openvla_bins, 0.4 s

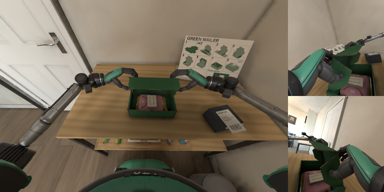R 154 -59 484, -79 34 52, -50 -84 -21, 50, tips 15 16 124, 20 81 126, 4 80 126, -12 77 121, -27 78 109. L -56 -66 491, 78 39 49, -54 81 21, 49, tips 16 -16 125, 21 -80 126, 4 -80 125, -12 -76 122, -28 -78 109. Base. Head 1 45. Camera 518, 0 -63 -77

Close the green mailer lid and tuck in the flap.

129 154 128 180 125 117 149 129 124 128 128 134 128 128 131 128 128 131 128 128 131 128 127 155 128 179 135 138 143 129 131 128 128 123 128 128 125 128 128 125 128 128 126 128 128 128 128 128 128
